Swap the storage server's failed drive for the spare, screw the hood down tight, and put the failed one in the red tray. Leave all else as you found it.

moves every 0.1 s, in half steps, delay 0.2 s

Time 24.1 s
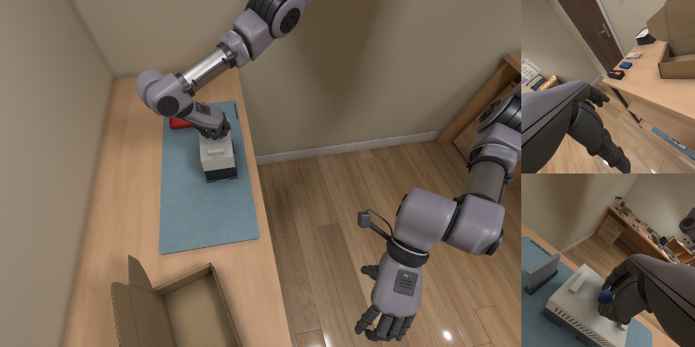C558 R467648378499600500599501517021t514529624i522566625m505565625r488543556l472541551e510570400 L557645268491599495522507597096t515512623i526395624m505394625r484394622l460398603e632599346

R503500503499620499500
R503500500497620500500
R503500500497622500500
R504500502496622498500t500499500r500499502l500499502
R503500500496620498500r500499505l500499504
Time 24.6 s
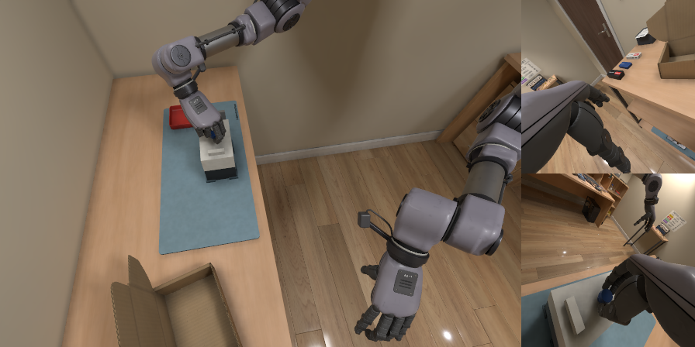C558 R467648378499600501564502423024t514528624i522568625m505567625r488543556l472541551e514586433 L557645268491599495522507597096t515512623i526395624m505394625r484394622l460398603e632599346

R503500500497622500500t500498501r500498506l501497505
R503500497499624501500r500498506l501498506
R503500497499622501500r500499505l500499504
R500500497497620503500r500500504l500500503
R499500499500620503500t501500500l500500502
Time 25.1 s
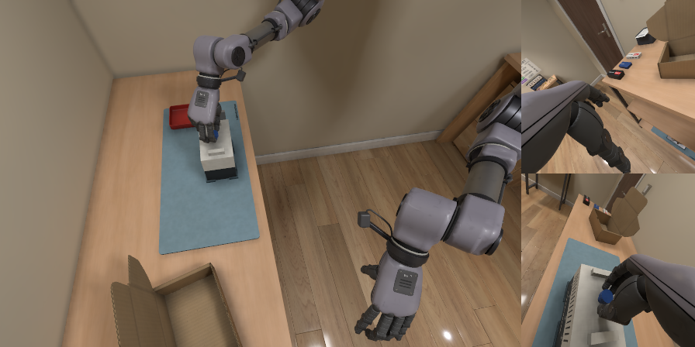C558 R467648378501600501464501407026t514526624i522567625m505567625r489540563l473538557e531595456 L557645268491599495522507597096t515512623i526395624m505394625r484394622l460398603e632599346

R501500499501622501500
R500498497501622501500
R499500499503620503500
R499500499503622503500
R499500499504622502500
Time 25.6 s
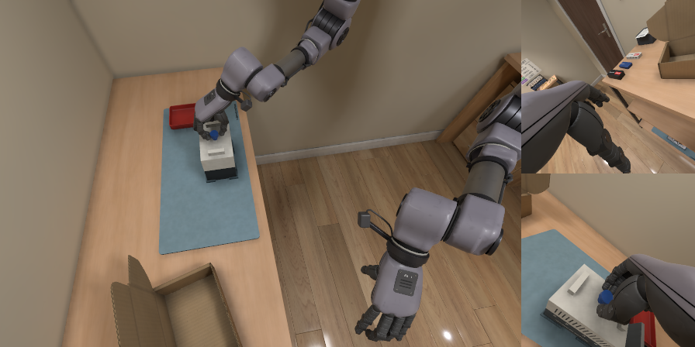C558 R467648378501600499401501486026t515526625i522567625m505567625r489540566l473538559e551603440 L557645268491599495522507597096t515512623i526395624m505394625r484394622l460398603e632599346

R499500499503620500500
R499498499503622500500
R499498499503622500500
R499498499503622500500
R499498501501622499500
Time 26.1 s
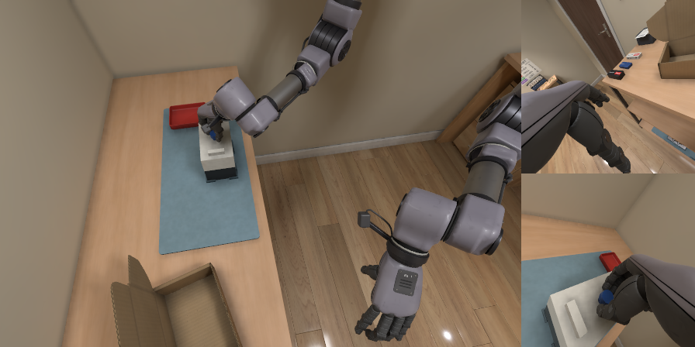C558 R467648378500600499439501580026t515526625i522567625m505567625r489540566l473538559e546599414 L557645268491599494522507597096t515512623i526395624m505394625r484394622l460398603e632599346

R500498503503614497500
R500496503503576497500
hold
R503500503501506499500
hold
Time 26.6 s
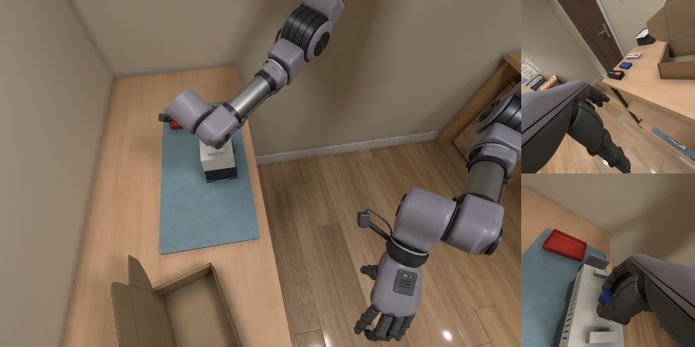C558 R467648378500600500521500598026t515526625i522567625m505567625r489540566l473538559e528584398 L557645268491599494522507597096t515512623i526395624m505394625r484394622l460398603e632599346

hold
Rt500502500i500498500m500498500
R500500500500498500500t500506500i499495500m500495500
Ri499495500m500495500
R500500500500498500500t500505500i499494500m500495500
R500500500500496500500t500503499i500498499m500498499
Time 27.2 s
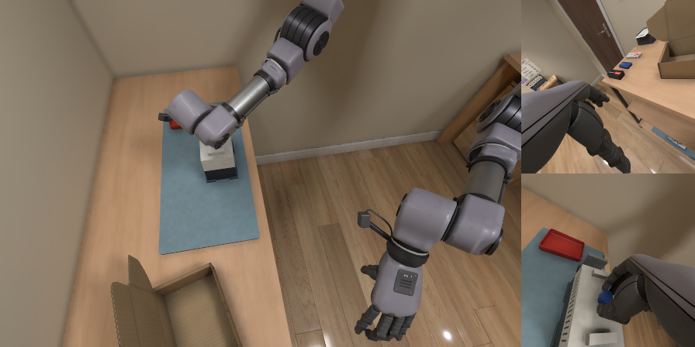C558 R467648378500600500521500598022t515528625i522566626m505566625r489540566l473538559e527583398 L557645268491599495522507597096t515512623i526395624m505394625r484394622l460398603e632599346

R501500499500490500500t501509497i500496498m500496498r500500499l500500499
R501502499500478500500t501514495i499493497m500494497r500500497l500500497
R501500499500460500500t501515495
R500500500500426500500i499492498m500494497r500500497
R501500499500396500500r500500497l500500498
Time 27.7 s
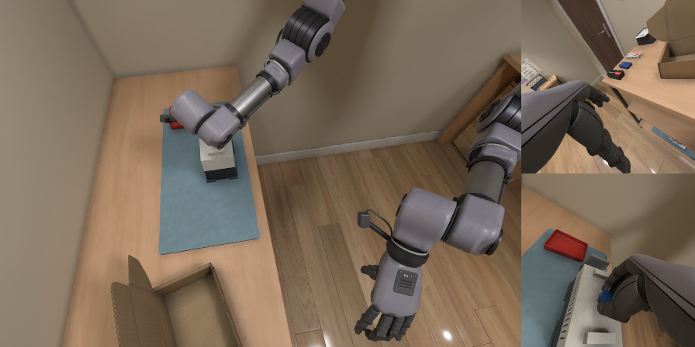C558 R467648378500600500513500599018t516530624i522564625m505563625r489540565l473538558e529585398 L557645268491599495522507597096t515512623i526395624m505394625r484394622l460398603e632599346

R503500500500380500500m500493497l500500498
R501500501500374500500r500500497l500500498
R501500501499376501500t500513496r500501497l500500498
R501500501499376501500
R501500501499378501500m500494498r500501497l500501498
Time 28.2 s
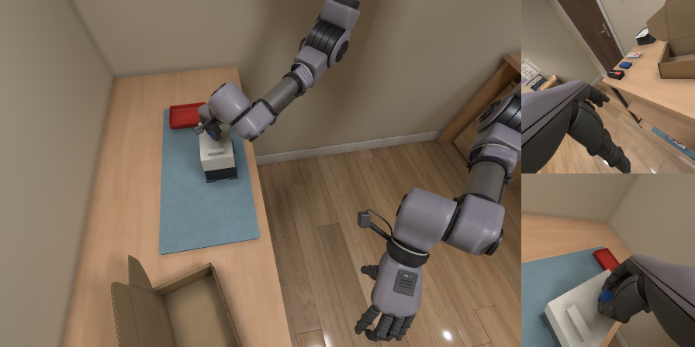C558 R467648378501600500433500574017t516531624i522564625m505563625r489540560l473538555e545598413 L557645268491599495522507597096t515512623i526395624m505394625r484394622l460398603e632599346

R500500503499376501500
R500500503499378501500
R500500503497376500500r500501499l500501499
R499500501499376499500
R499500501499376499500
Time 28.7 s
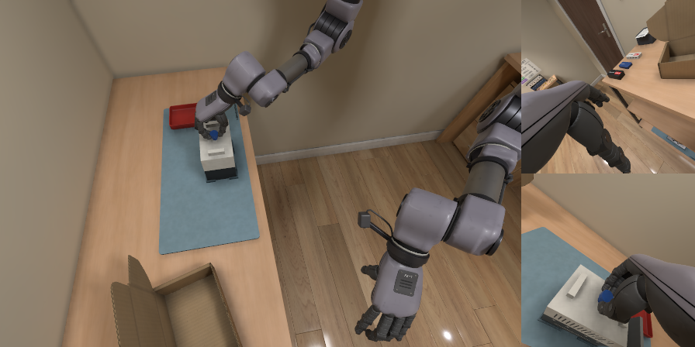C558 R467648378500600501403500475017t516531624i522563625m505563625r488542556l473539552e551603439 L557645268491599495522507597096t515512623i526395624m505394625r484394622l460398603e632599346

R499500501499374499500l500501499
R497500503499376499500
R497500503500378497500
R496500501499376496500
R496498501499378496500
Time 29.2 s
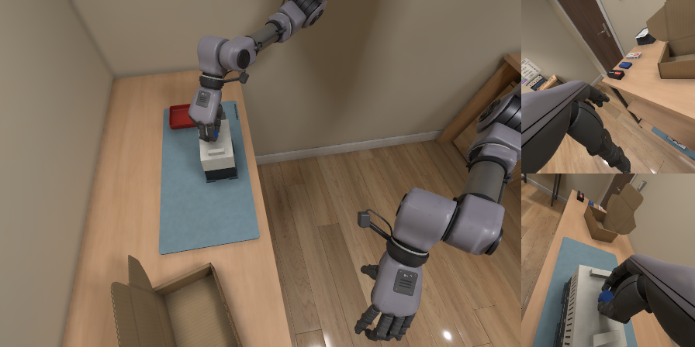C558 R467648378499600501479501402017t515531624i522563625m505563625r488543556l472540551e531594456 L557645268491599495522507597096t515512623i526395624m505394625r484394622l460398603e632599346

R497498500500378497500
R497500500500376497500
R497500500501376499500
R499498499501376499500
R500498497503378500500
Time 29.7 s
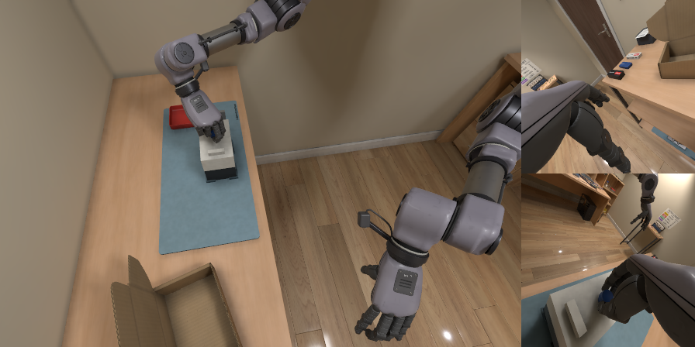C558 R467648379499600500577501436017t516531624i522564625m505563625r488543556l472540551e514586432 L557645268491599494522507597096t515512623i526395624m505394625r484394622l460398603e632599346

R500498497504376499500
R500498497504382499500
R501498499503424500500
R501498499503470500500
hold
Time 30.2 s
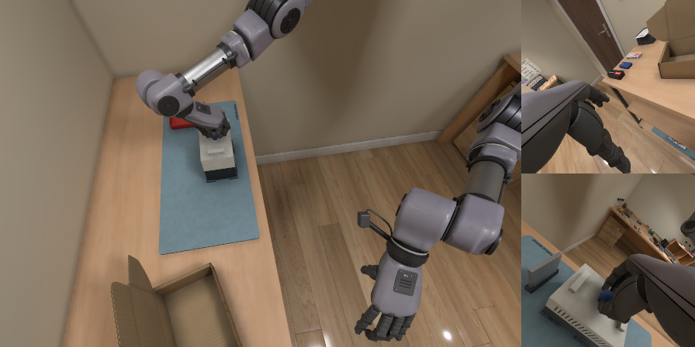C558 R467648378500600499593500537017t516531624i522564625m505564625r488543556l472540551e510569398 L557645268491599494522507597096t515512623i526395624m505394625r484394622l460398603e632599346

hold
R501498499500506500500t499510497i500494498m500495498
R501498499500516500500t500503499i500498499m500498499
R500500500500540500500t500499500i500501500m500501500
R500500500500566500500
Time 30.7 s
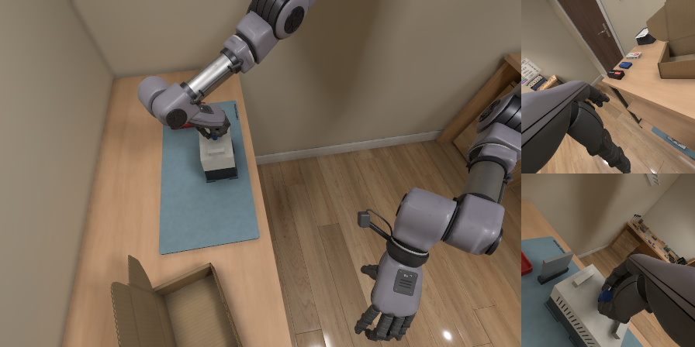C558 R467648378500600500588500548017t515531624i522564625m505563625r488543556l472540551e511568396 L557645268491599495522507597096t515512623i526395624m505394625r484394622l460398603e632599346

R499500501500592500500i500501500m500501500
R500500503500608500500t501499500i500501500m500501500
R500500503497618500500t501498500i500502500m500503500
R500500503497622500500
R503500503497620500500t500499500i500501500
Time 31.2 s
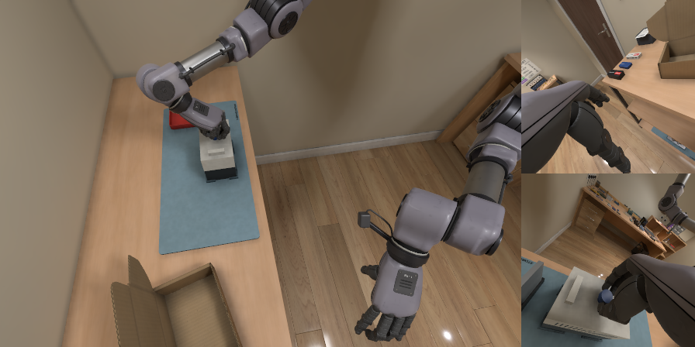C558 R467648378499600501599501487021t515529624i522566625m505565625r488543556l472540551e510577411 L557645268491599495522507597096t515512623i526395624m505394625r484394622l460398603e632599346

R504500502497620500500r500500501l500500501
R504500502497622500500r500499502l500499501
R503500500497620500500t499499500r500499505l500499504
R501500499496620501500r500498506l500499504
R501500499496620501500r500498506l500499505
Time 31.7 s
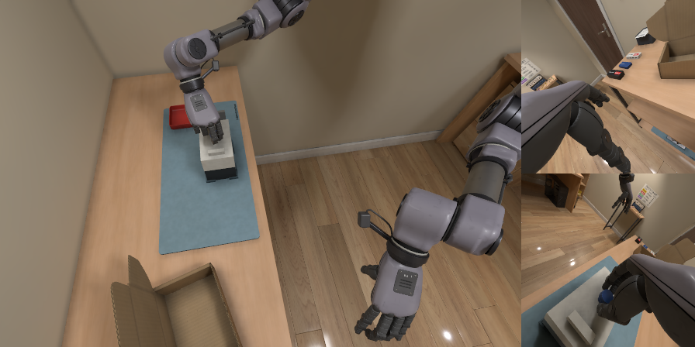C558 R467648379500600502536502407025t516527624i522568626m505567625r488542557l472540552e520590447 L557645268491599495522507597096t515512623i526395624m505394625r484394622l460398603e632599346

R501500499497620503500r500499505l500499504
R500500497500620503500l500499504
R500500497500624503500r500500502
R500500497500622503500
R499498499500618503500r500500501
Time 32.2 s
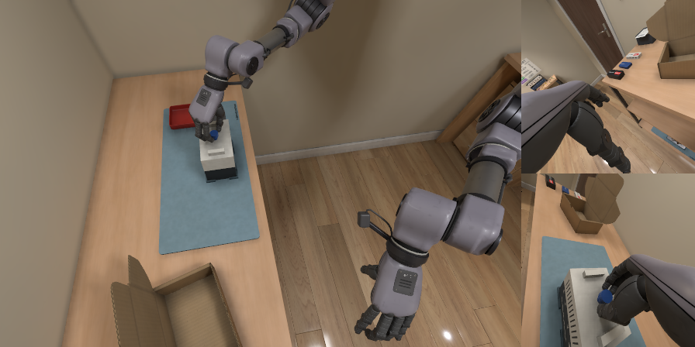C558 R467648379501600500437501422026t515527624i522568626m505568625r489540565l473538558e540599453 L557645268491599495522507597096t515512623i526395624m505394625r484394622l460398603e632599346

R500500497501620501500
R500500497504622502500
R499498499504622502500
R499498499503620500500
R497498500503622500500
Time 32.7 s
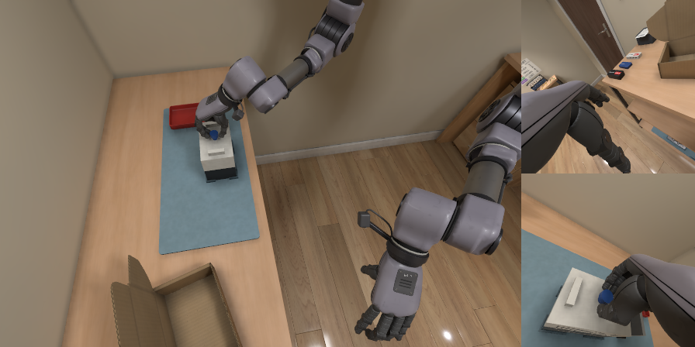C558 R467648378501600499402501519026t515527624i522568626m505568625r489540566l473538559e552603429 L557645268491599494522507597096t515512623i526395624m505394625r484394622l460398603e632599346

R499498499503622500500
R499498499503622500500
R499498501503620500500
R497496503503614497500
R498496504503576497500
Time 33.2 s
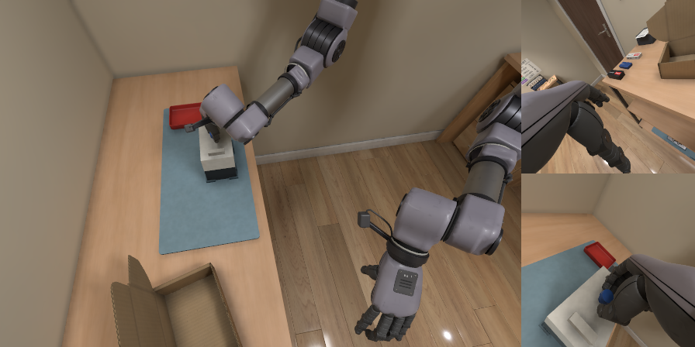C558 R467648378500600499468501595026t515527624i522568626m505568625r489540566l473538559e538593406 L557645268491599494522507597096t515512623i526395624m505394625r484394622l460398603e632599346

hold
R504502502501506499500
hold
hold
R500500500500498500500t500501500i500497500m500498500
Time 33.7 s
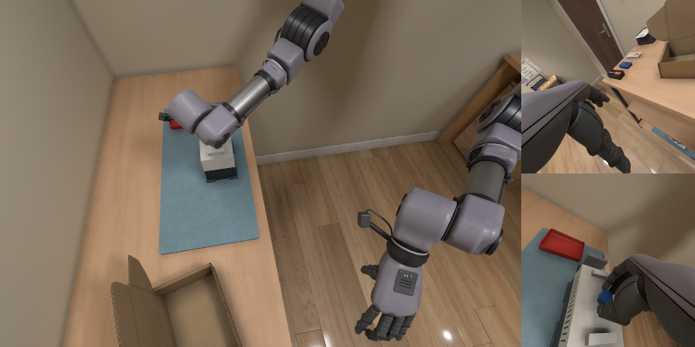C558 R467648378500600500522500598026t515527624i522568626m505568625r489540566l473538559e527583398 L557645268491599495522507597096t515512623i526395624m505394625r484394622l460398603e632599346

Rt500504500i499494500m500495500
R500500500500498500500
R500500500500498500500i499494499m500495500
R500500500500496500500t500501500i500497499m500499500
R500500500500490500500t501507498i500495498m500497498r500500498l500500499
